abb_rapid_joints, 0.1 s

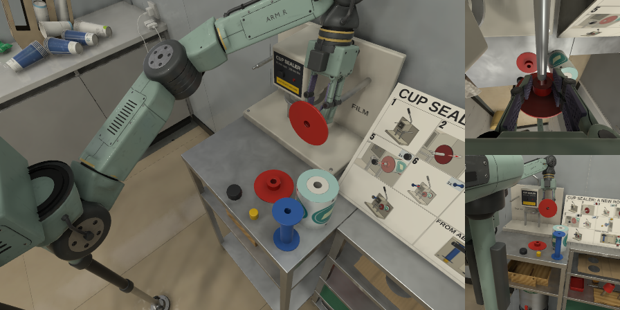R joints -22 112 85 55 -124 -116 137, 769 -114 1028, -32 -13 -94, 3 -99 13, 37. Torso joints 597. Base. Camera 390 -412 1446, 30 59 -75, 81 -58 -13
MoveAbsJ [-21.9,111.6,85.3,54.7,-124.3,-115.6,136.5], vmax, fine, tool0;
g_MoveTo 37.0;
Set_torso [596.8];
Set_base [0.0,0.0,0.0];

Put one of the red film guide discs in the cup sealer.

MoveAbsJ [-18.0,113.4,91.3,47.2,-125.7,-115.4,141.9], vmax, fine, tool0;
g_MoveTo 26.0;
Set_base [-0.2,0.0,0.0];
